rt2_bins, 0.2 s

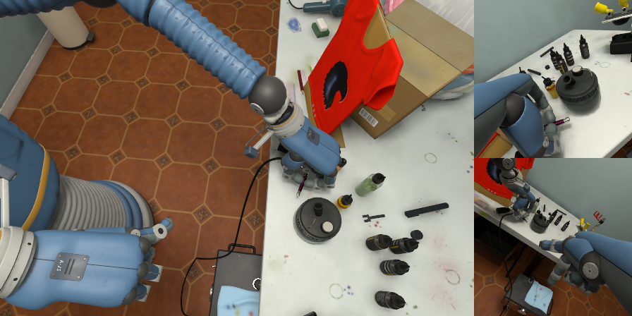R 592 -100 179, 0 0 -100, 100 0 0, 0, tips 96 132 146, 30 89 202, 10 70 120, -18 65 107. L 956 162 27, -2 -12 -99, -98 19 -1, 0, tips 29 -60 175, 34 -88 178, 11 -72 102, -19 -69 90. Camera 817 -107 748, -8 41 -91, 99 12 -3

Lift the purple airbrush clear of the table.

0 128 128 128 128 128 128 255 127 126 126 127 127 127 128 128 128 128 128 128 120 127 155 115 114 116 255 128 128 128 128 128 128 128 128 128 128 128 128
